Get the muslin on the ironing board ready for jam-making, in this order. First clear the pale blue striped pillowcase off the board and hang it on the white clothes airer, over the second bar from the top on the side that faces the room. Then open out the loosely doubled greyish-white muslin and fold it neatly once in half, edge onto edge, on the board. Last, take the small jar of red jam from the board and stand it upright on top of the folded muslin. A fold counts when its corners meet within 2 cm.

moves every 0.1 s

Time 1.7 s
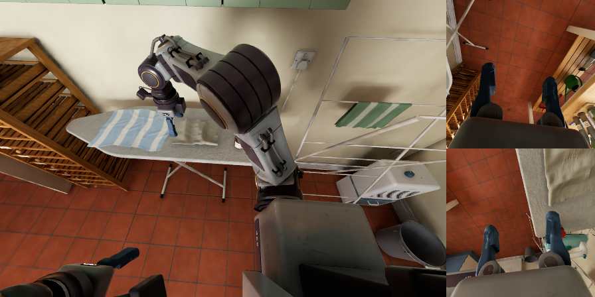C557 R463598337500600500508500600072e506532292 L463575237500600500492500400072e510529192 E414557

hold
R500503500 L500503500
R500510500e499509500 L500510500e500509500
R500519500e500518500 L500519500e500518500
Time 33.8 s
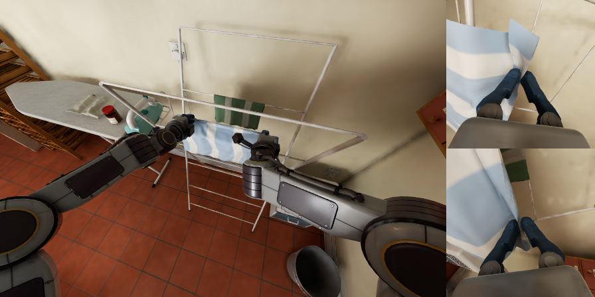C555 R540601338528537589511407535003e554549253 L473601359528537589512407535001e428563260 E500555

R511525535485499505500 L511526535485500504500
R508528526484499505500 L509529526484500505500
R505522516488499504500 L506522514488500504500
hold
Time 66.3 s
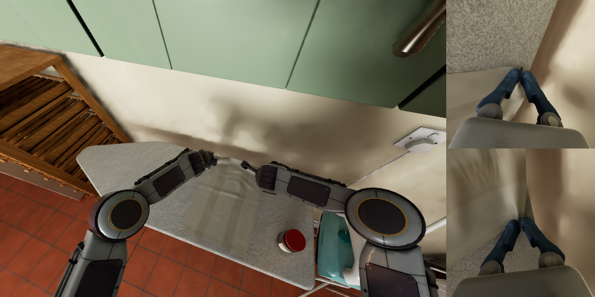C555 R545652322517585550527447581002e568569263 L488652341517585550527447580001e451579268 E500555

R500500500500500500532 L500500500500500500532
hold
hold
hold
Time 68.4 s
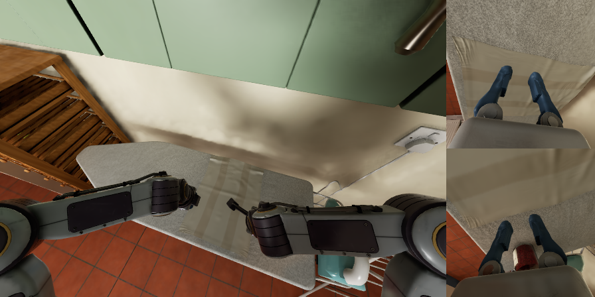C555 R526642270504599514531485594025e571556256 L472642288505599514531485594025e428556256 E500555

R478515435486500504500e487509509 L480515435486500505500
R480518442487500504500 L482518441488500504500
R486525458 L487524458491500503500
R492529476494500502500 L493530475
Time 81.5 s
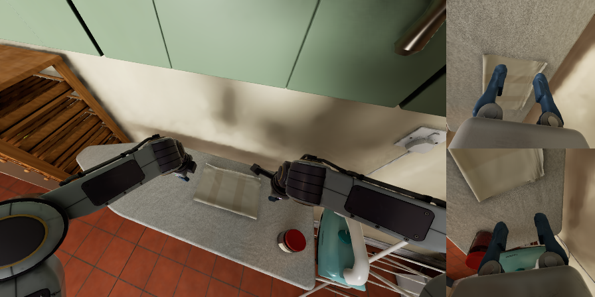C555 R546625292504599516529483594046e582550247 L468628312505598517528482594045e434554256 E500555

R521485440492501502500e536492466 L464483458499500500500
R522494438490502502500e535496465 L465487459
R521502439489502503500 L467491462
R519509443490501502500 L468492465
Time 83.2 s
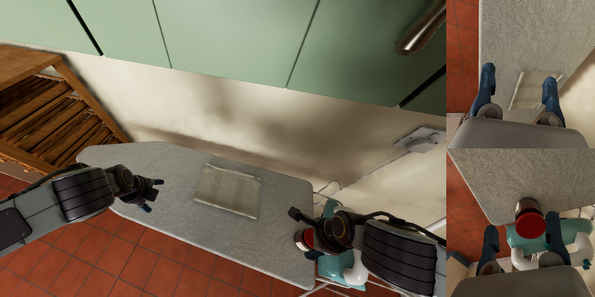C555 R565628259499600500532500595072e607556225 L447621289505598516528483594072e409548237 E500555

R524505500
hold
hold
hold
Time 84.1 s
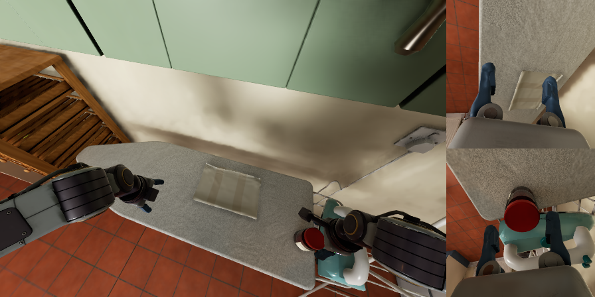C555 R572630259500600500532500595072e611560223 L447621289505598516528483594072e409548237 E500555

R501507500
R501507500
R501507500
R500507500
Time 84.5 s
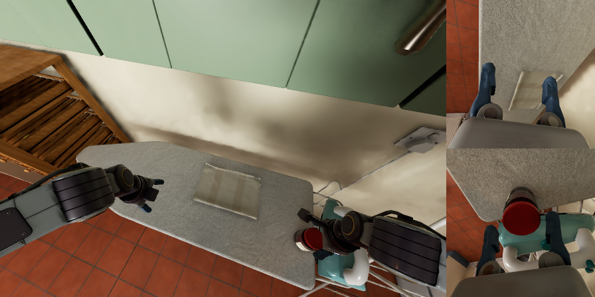C555 R572633259500600500532500595072e611561223 L447621289505598516528483594072e409548237 E500555

R500507500
R500507500
R501507500
R501507499
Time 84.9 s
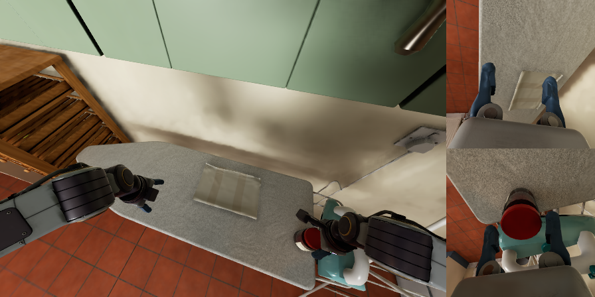C555 R572635259500600500532500595072e611562224 L447621289505598516528483594072e409548237 E500555

R501507499
R501507500
R501505500
R500503500
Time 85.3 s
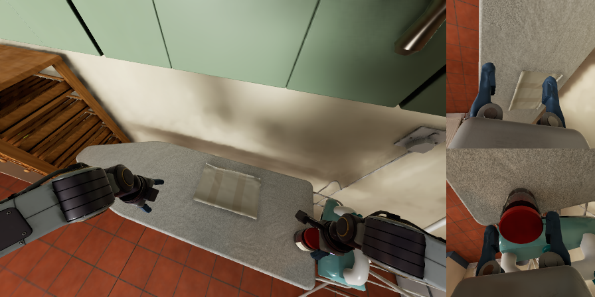C555 R572637259500600500532500595072e612563224 L447621289505598516528483594072e409548237 E500555

hold
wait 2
R500500500500500500460
R500500500500500500460
R500500500500500500460
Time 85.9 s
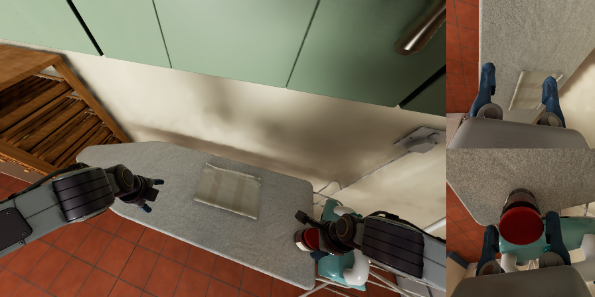C555 R572638259500600500532500595071e612563225 L447621289505598516528483594072e409548237 E500555

R500500500500500500460
R500500500500500500460
R500500500500500500490
R500500500500500500490
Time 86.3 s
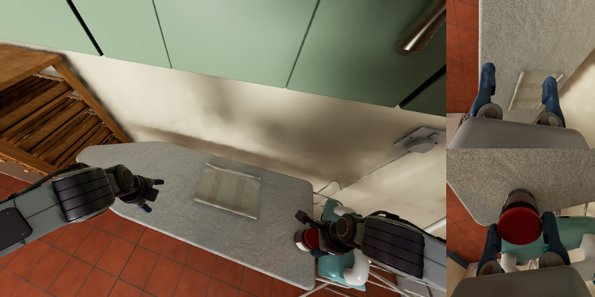C555 R572637259500600500532500595062e612563225 L447621289505598516528483594072e409548237 E500555

R500500500500500500490
R498496501
R493485505
R486477510
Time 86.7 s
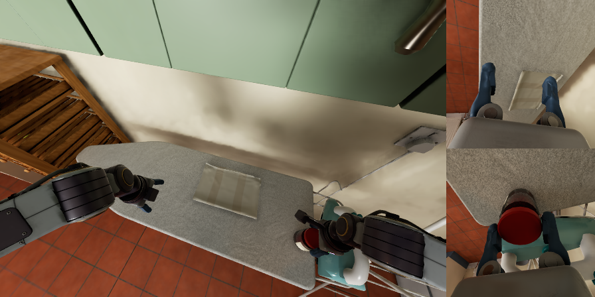C555 R572636259500600500532500595061e611562225 L447621289505598516528483594072e409548237 E500555

R478476516
R470481522
R462488528
R457494532
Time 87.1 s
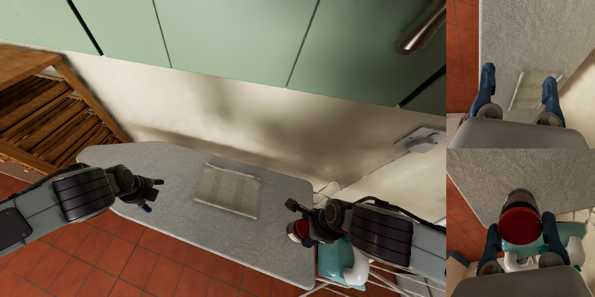C555 R563629266500600500532500595061e602554231 L447621289505598517528483594072e409548237 E500555

R453497534
R451499535
R450499535
R450499535
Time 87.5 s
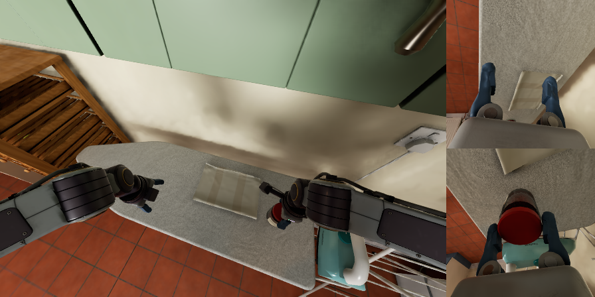C555 R547629278500600499532501595061e586550244 L447621289505598517528483594072e409548237 E500555

R450499536
R450499536
R451499536
R451499536
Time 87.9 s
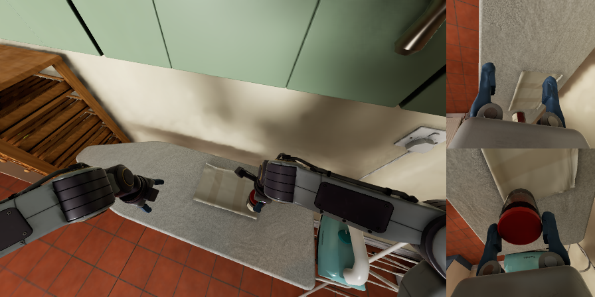C555 R530629290500600499532501595061e568551253 L447621289505598517528483594072e409548237 E500555

R451499536
R453502534
R458506531
R467512525
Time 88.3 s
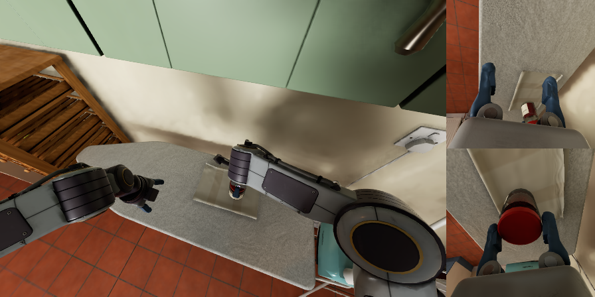C555 R514630301500600499532501595061e549556257 L447621289505598517528483594072e409548237 E500555

R477517518
R487518512
R494516507
R498511503
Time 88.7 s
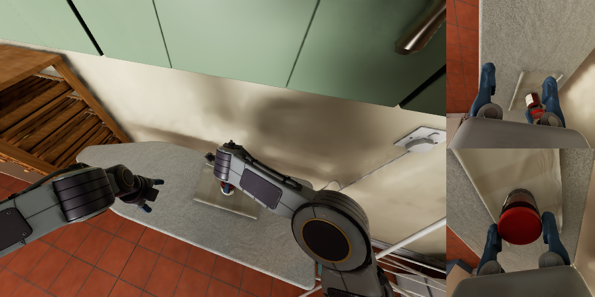C555 R508636306500600500532500595061e540562259 L447621289505598516528483594072e409548237 E500555

R500506501
hold
hold
R501501501500500500511
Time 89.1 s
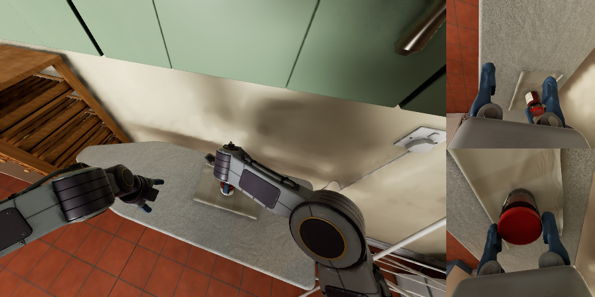C555 R508637306500600500532500595061e540563260 L447621289505598517528483594072e409548237 E500555

hold
hold
hold
R500498500
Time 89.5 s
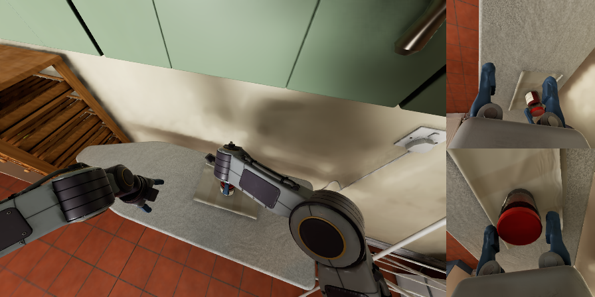C555 R508637307500600500532500595072e540563260 L447621289505598516528483594072e409548237 E500555

R500485499
R502469498e501486493
R506460493
R511459488
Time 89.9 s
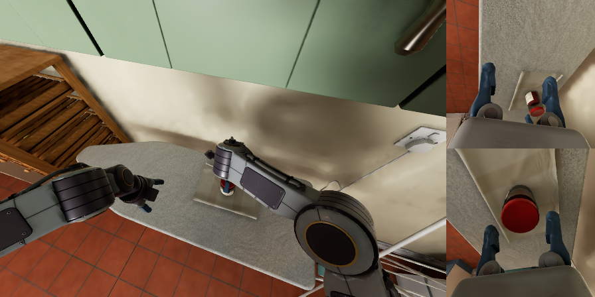C555 R509629306500600500532500595072e541559258 L447621289505598517528483594072e409548237 E500555

R519464479
R526469472
R534476463
R540481457
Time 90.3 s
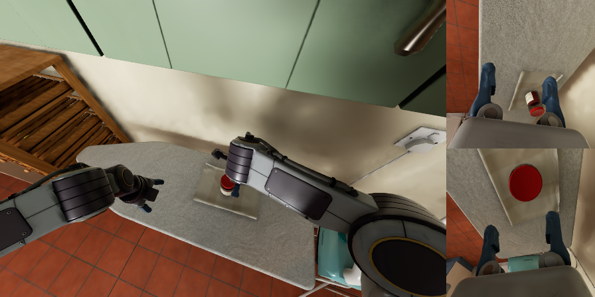C555 R516618297500600500532500595072e553549253 L447621289505598516528483594072e409548237 E500555

R544484452
R544486452
R533491464e544493481
R518496480e523498491
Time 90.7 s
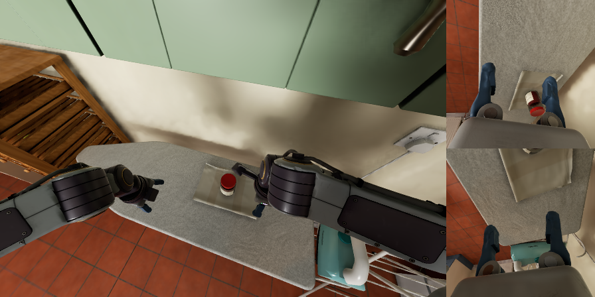C555 R530613282499600501532499595072e572543245 L447621289505598516528483594072e409548237 E500555

Re508501498
hold
hold
hold
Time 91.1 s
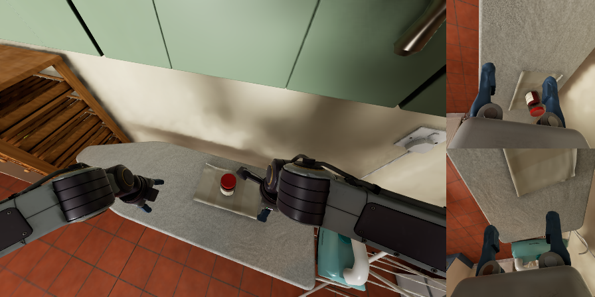C555 R532613280500600500532500595072e574544244 L447621289505598516528483594072e409548237 E500555

hold
hold
hold
hold
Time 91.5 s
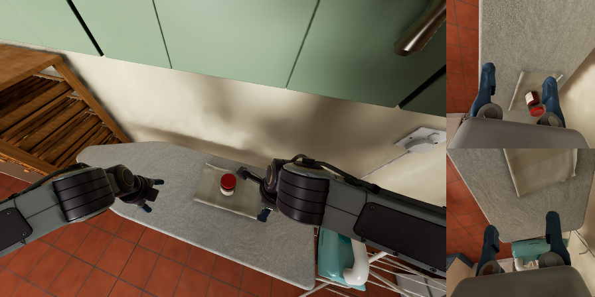C555 R532613280500600500532500595072e574544244 L447621289505598516528483594072e409548237 E500555

hold
hold
hold
hold
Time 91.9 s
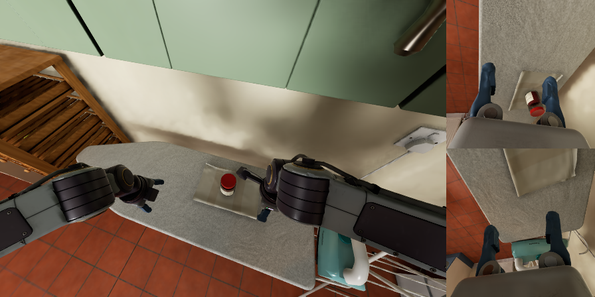C555 R532613280500600500532500595072e574544244 L447621289505598516528483594072e409548237 E500555

done
